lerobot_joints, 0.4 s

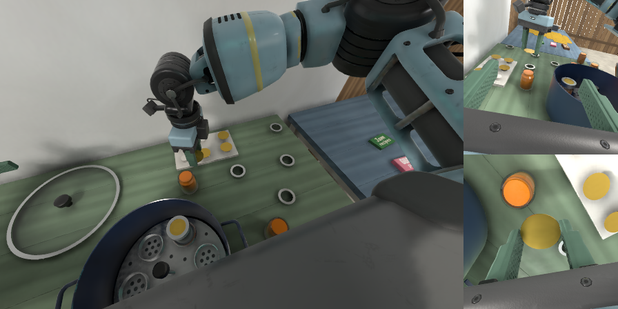R joints 136 15 -110 95 -72 74 9, 486 -29 143, 0 0 -100, 91 -42 -1, 44. L joints 87 77 -71 89 -5 78 -101, 463 330 224, 1 -100 -1, -100 -1 -1, 95. Torso joints 399. Base. Camera 188 -26 497, 58 -21 -78, -34 -94 0
{"right_j1.pos": 136.4, "right_j2.pos": 14.6, "right_j3.pos": -110.4, "right_j4.pos": 94.9, "right_j5.pos": -72.0, "right_j6.pos": 73.7, "right_j7.pos": 9.1, "right_grip.pos": 40, "left_j1.pos": 87.2, "left_j2.pos": 76.7, "left_j3.pos": -71.2, "left_j4.pos": 88.9, "left_j5.pos": -4.6, "left_j6.pos": 78.1, "left_j7.pos": -101.4, "left_grip.pos": 87, "t1.pos": 399.1, "forward.pos": 0.0, "left.pos": 0.0, "turn_left.pos": 0.0}

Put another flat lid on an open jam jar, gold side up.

{"right_j1.pos": 134.1, "right_j2.pos": 12.2, "right_j3.pos": -108.9, "right_j4.pos": 94.5, "right_j5.pos": -73.4, "right_j6.pos": 74.2, "right_j7.pos": -11.2, "right_grip.pos": 36, "left_j1.pos": 86.9, "left_j2.pos": 76.6, "left_j3.pos": -71.4, "left_j4.pos": 88.8, "left_j5.pos": -4.6, "left_j6.pos": 78.1, "left_j7.pos": -101.7, "left_grip.pos": 87, "t1.pos": 400.8, "forward.pos": -0.1, "left.pos": 0.1, "turn_left.pos": 0.0}
